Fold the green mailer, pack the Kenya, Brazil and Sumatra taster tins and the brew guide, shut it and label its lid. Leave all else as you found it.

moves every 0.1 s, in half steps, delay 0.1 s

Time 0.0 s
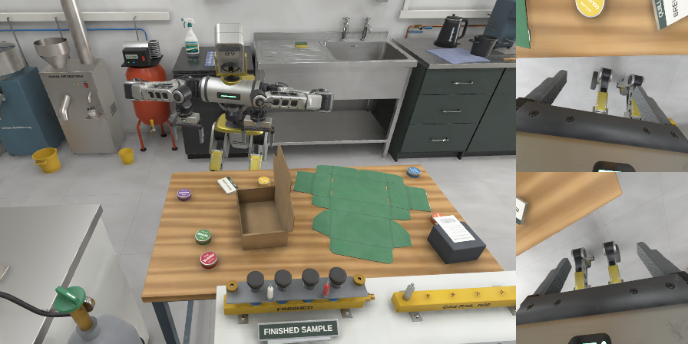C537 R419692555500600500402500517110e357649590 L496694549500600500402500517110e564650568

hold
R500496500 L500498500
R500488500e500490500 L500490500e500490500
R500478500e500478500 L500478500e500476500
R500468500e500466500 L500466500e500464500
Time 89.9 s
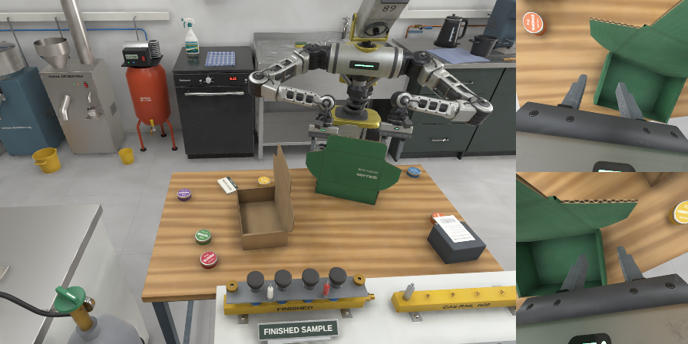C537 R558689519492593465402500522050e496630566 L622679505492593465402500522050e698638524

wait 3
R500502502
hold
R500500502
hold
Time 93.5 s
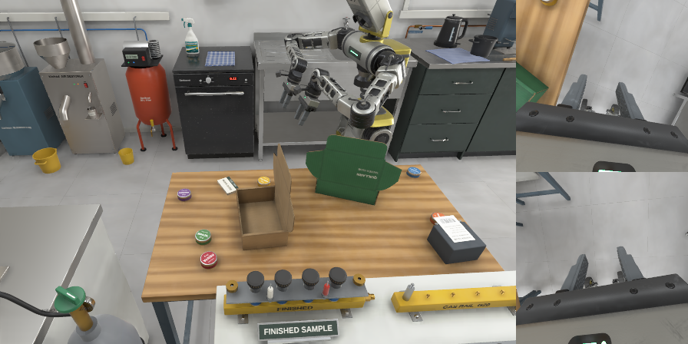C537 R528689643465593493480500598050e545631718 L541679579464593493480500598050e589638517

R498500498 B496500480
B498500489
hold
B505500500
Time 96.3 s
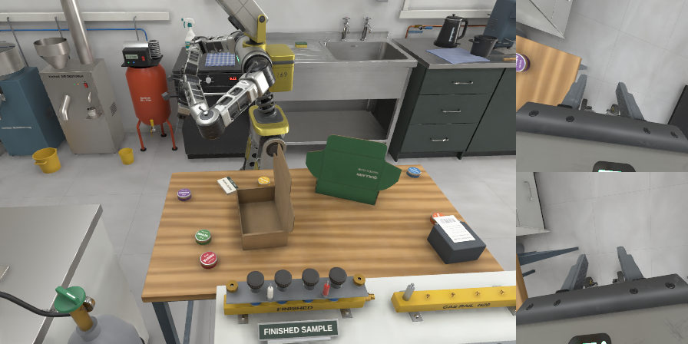C537 R390689620465593493482500598050e408631696 L401679556464593494482500598050e449638494

B556500502
B551500502
B546500501
B541500500
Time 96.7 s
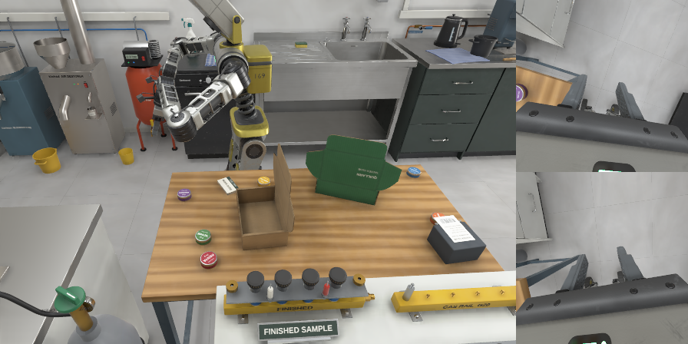C537 R367689615465593493481500598050e386631691 L380679551465593494482500598050e427638489

B536500501
B530500501
B524500501
B517500500
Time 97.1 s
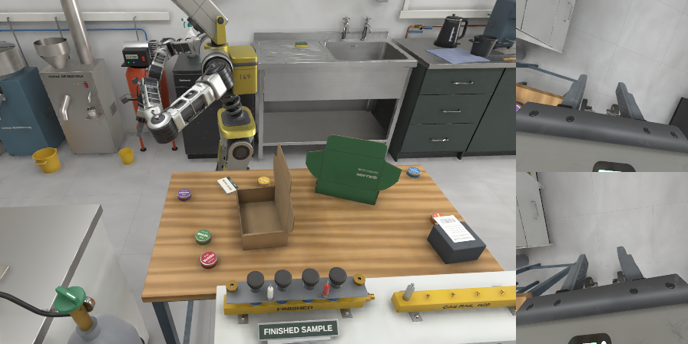C537 R354689612465593493481500598050e372631688 L366679548465593493481500598050e414638487

B510500500
B504500500
hold
hold
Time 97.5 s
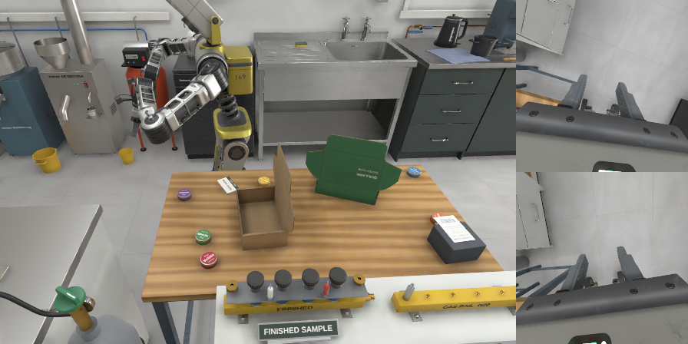C537 R352689612465593493481500598050e370631688 L364679548464593493481500598050e412638486

L520512453500486500535
L540524406500470500500
L553530384500460500500
L554528387500454500500
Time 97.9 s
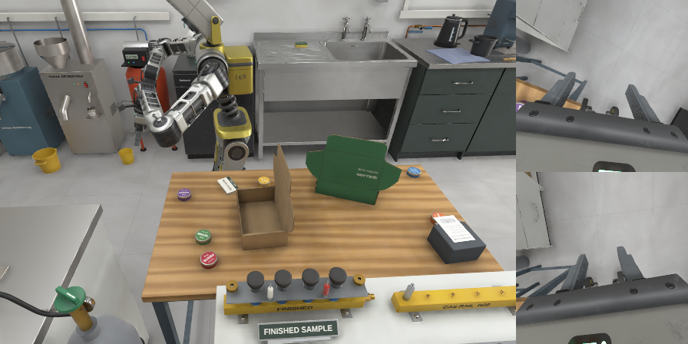C537 R352689612465593493481500598050e370631688 L371683532466593487464500593085e426637477

L558526390500450500500
L562524390500446500500
L566522391500444500500
L565520393500442500500
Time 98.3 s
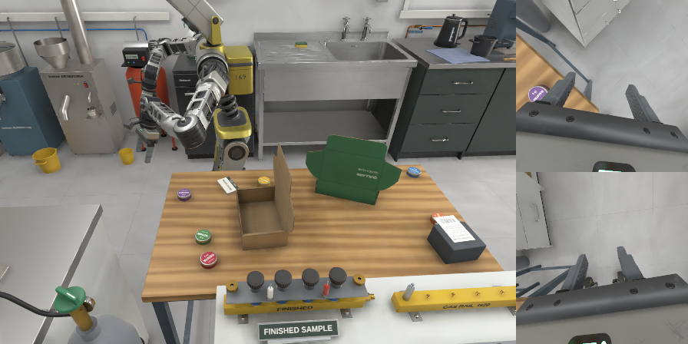C537 R352689612465593493481500598050e370631688 L384688509473593476431499572085e448629470

L569520394500440498500
L571520394500438498500
L573520397498438500500
L574518399498438500500
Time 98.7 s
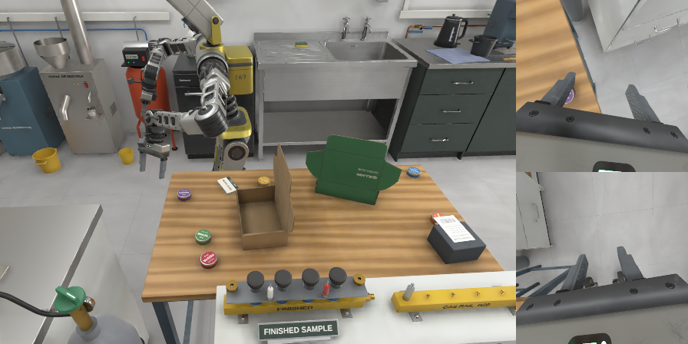C537 R352689612465593493481500598050e370631688 L399692486487593466406500535085e465618469

L576518400500438500500
L578518400500440500500e550462513
L578518402500442498500
L575516403500442500500
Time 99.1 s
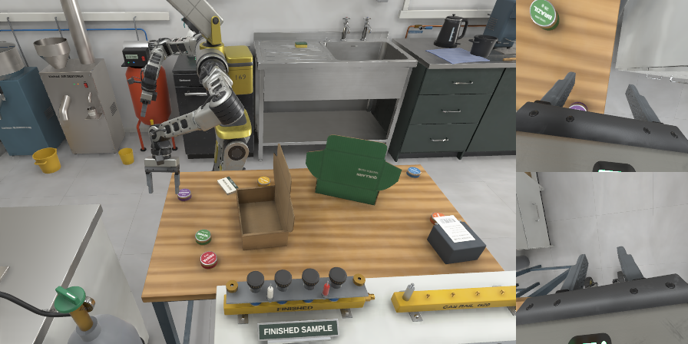C537 R352689612465593493481500598050e370631688 L416696465503593464400500490085e475609472

L577516404500444500500
L577516404500446500500
L577516406500450500500
L577516406500452500500
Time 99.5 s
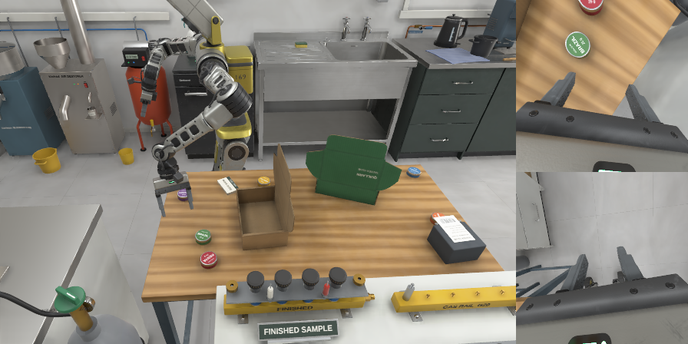C537 R352689612465593493481500598050e370631688 L432700444517593469412500452085e479605474

L577516406500456500500
L575518405500460500500
L573518405500466500500
L570516410498470498500
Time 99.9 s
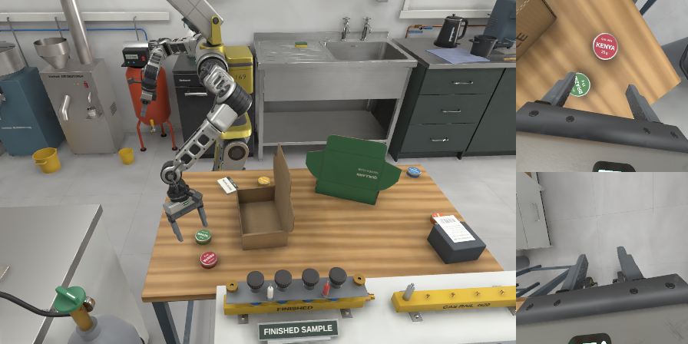C537 R352689612465593493481500598050e370631688 L449704424525594476431500428085e478607473

L544508444498482498500
L515502479
hold
hold
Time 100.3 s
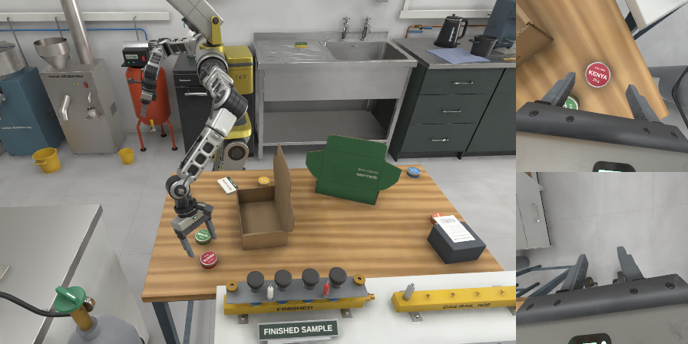C537 R352689612465593493481500598050e370631688 L454705416528593478437500422085e476609472

hold
hold
L502498500
hold
hold
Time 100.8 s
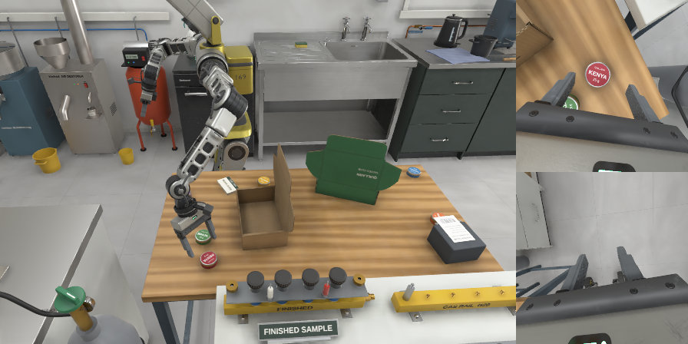C537 R352689612465593493481500598050e370631688 L454705417528593477437500422085e476609472

hold
L504534503
L507568506
L508574502
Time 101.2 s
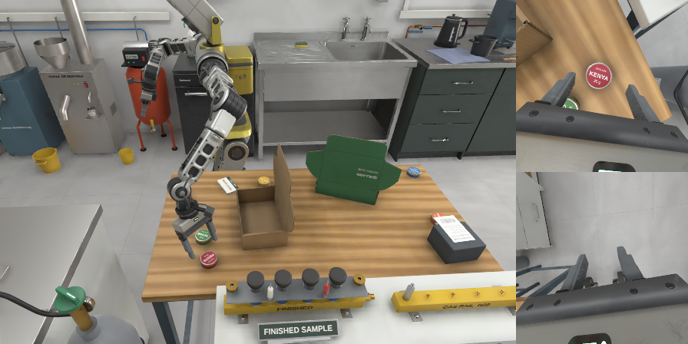C537 R352689612465593493481500598050e370631688 L455712417528593477437500422085e473612471

L511558494
L512542492
L509528494
L503514496
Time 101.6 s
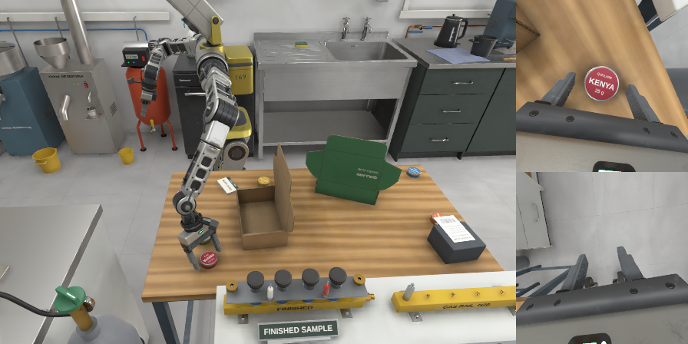C537 R352689612465593493481500598050e370631688 L457722416528593477437500422085e468618470

hold
hold
hold
L500500500500500500467
hold
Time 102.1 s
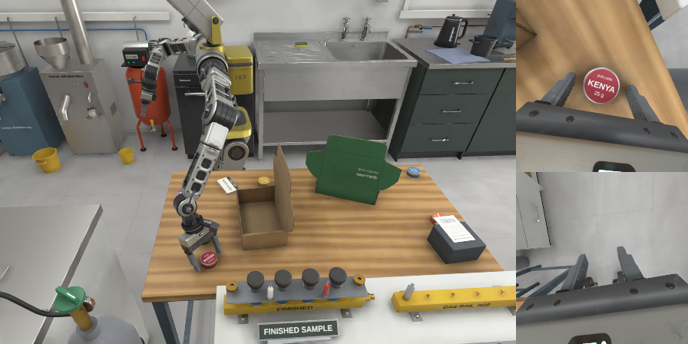C537 R352689612465593493481500598050e370631688 L457722416528593477437500422070e468618470

hold
hold
L494474507
L486428518500500500496
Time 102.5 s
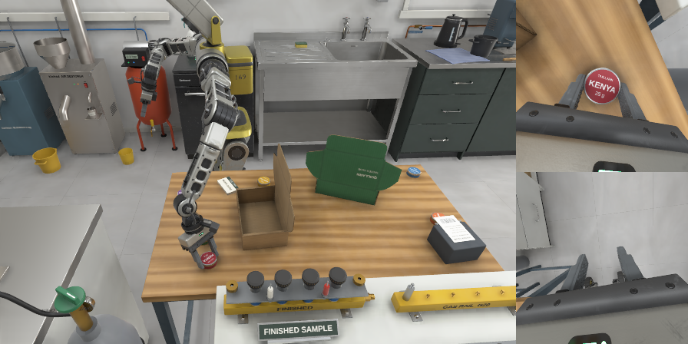C537 R352689612465593493481500598050e370631688 L457720416528593478437500422054e469617470

L470400535500504502500
L449406559500508500500e553452519
L436418572500514500500e543462519
L429424577500522500500e533468517
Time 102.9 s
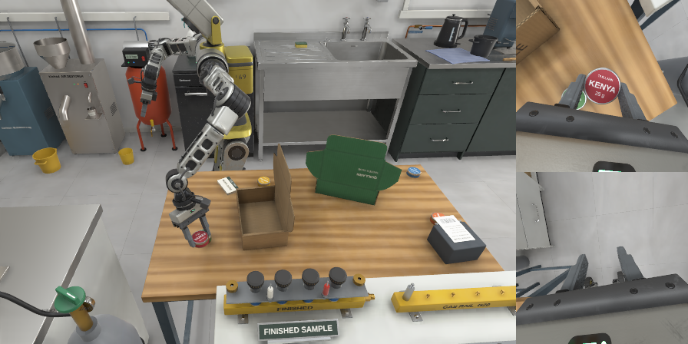C537 R352689612465593493481500598050e370631688 L447701427526593475432499426054e480605474

L431424577502530498500
L428424579502536500500
L429424577502544500500
L427424577500552500500
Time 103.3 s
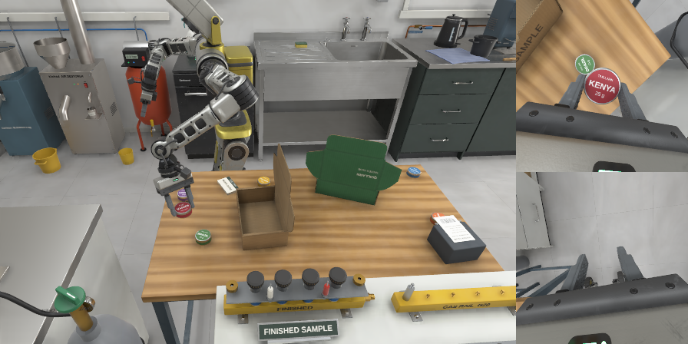C537 R352689612465593493481500598050e370631688 L432684444519593469415500447054e484600477

L427426577500560498500
L424426578500566500500
L427426577502572500500
L429428575502576500500e497514495
